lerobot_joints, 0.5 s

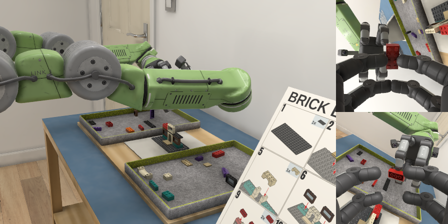R joints 5 11 70 5 122 -126 7, 552 5 178, -13 97 -20, 85 21 48, 25, tips 18 -20 131, 18 21 131, -18 21 130, -18 -20 131. L joints 11 21 48 20 127 -136 -70, 578 53 165, -12 -97 -22, 45 15 -88, 10, tips 18 13 131, 18 -13 131, -18 -6 129, -18 5 130. Torso joints 665. Base. Camera 113 -865 425, 43 85 -31, 89 -45 1
{"right_j1.pos": 4.7, "right_j2.pos": 10.7, "right_j3.pos": 69.6, "right_j4.pos": 4.6, "right_j5.pos": 121.8, "right_j6.pos": -126.1, "right_j7.pos": 7.4, "right_grip.pos": 20, "right_thumb_x.pos": 18.4, "right_thumb_y.pos": -20.0, "right_thumb_z.pos": 130.8, "right_index_x.pos": 18.4, "right_index_y.pos": 21.0, "right_index_z.pos": 130.9, "right_middle_x.pos": -18.4, "right_middle_y.pos": 21.2, "right_middle_z.pos": 130.3, "right_ring_x.pos": -18.4, "right_ring_y.pos": -20.4, "right_ring_z.pos": 130.6, "left_j1.pos": 10.6, "left_j2.pos": 21.0, "left_j3.pos": 47.6, "left_j4.pos": 20.3, "left_j5.pos": 127.2, "left_j6.pos": -136.0, "left_j7.pos": -69.6, "left_grip.pos": 8, "left_thumb_x.pos": 18.3, "left_thumb_y.pos": 12.8, "left_thumb_z.pos": 131.3, "left_index_x.pos": 18.4, "left_index_y.pos": -12.9, "left_index_z.pos": 131.3, "left_middle_x.pos": -18.4, "left_middle_y.pos": -6.3, "left_middle_z.pos": 129.5, "left_ring_x.pos": -18.4, "left_ring_y.pos": 5.4, "left_ring_z.pos": 129.7, "t1.pos": 664.5, "forward.pos": 0.0, "left.pos": 0.0, "turn_left.pos": 0.0}

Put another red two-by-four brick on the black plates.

{"right_j1.pos": 7.3, "right_j2.pos": 13.9, "right_j3.pos": 74.5, "right_j4.pos": 10.6, "right_j5.pos": 110.2, "right_j6.pos": -153.2, "right_j7.pos": -3.3, "right_grip.pos": 19, "right_thumb_x.pos": 18.4, "right_thumb_y.pos": -19.7, "right_thumb_z.pos": 130.7, "right_index_x.pos": 18.4, "right_index_y.pos": 19.9, "right_index_z.pos": 131.2, "right_middle_x.pos": -18.4, "right_middle_y.pos": 19.5, "right_middle_z.pos": 131.2, "right_ring_x.pos": -18.4, "right_ring_y.pos": -19.7, "right_ring_z.pos": 131.0, "left_j1.pos": -3.4, "left_j2.pos": 24.8, "left_j3.pos": 49.2, "left_j4.pos": 30.7, "left_j5.pos": 102.7, "left_j6.pos": -145.7, "left_j7.pos": -75.8, "left_grip.pos": 0, "left_thumb_x.pos": 18.3, "left_thumb_y.pos": 6.1, "left_thumb_z.pos": 127.7, "left_index_x.pos": 18.4, "left_index_y.pos": -1.9, "left_index_z.pos": 125.3, "left_middle_x.pos": -18.4, "left_middle_y.pos": -0.1, "left_middle_z.pos": 126.0, "left_ring_x.pos": -18.4, "left_ring_y.pos": -1.2, "left_ring_z.pos": 125.9, "t1.pos": 664.4, "forward.pos": 0.1, "left.pos": -0.1, "turn_left.pos": 0.0}
